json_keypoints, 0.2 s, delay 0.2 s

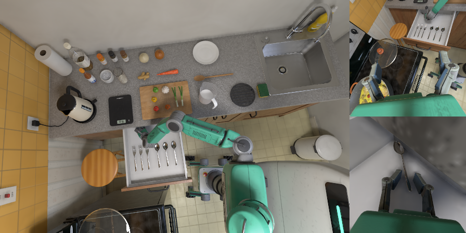R 659 -454 17, 46 -60 -65, -79 -61 0, 30. L 414 260 539, 49 -56 -67, -79 -61 -7, 116. Base. Camera 351 -251 1398, 2 -20 -98, -100 0 -2
{"right": {"points": [602.9, -382.1, 94.5, 678.3, -439.1, 16.5, 638.7, -469.7, 16.7]}, "left": {"points": [355.1, 327.4, 619.0, 360.9, 218.7, 534.3, 468.0, 302.0, 543.9]}, "base": [0.0, 0.0, 0.000]}

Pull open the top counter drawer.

{"right": {"points": [618.5, -376.3, 99.0, 690.5, -429.0, 14.9, 650.9, -459.6, 15.0]}, "left": {"points": [355.0, 327.2, 619.0, 360.9, 218.7, 534.2, 468.0, 301.9, 544.1]}, "base": [0.0, 0.1, 0.000]}
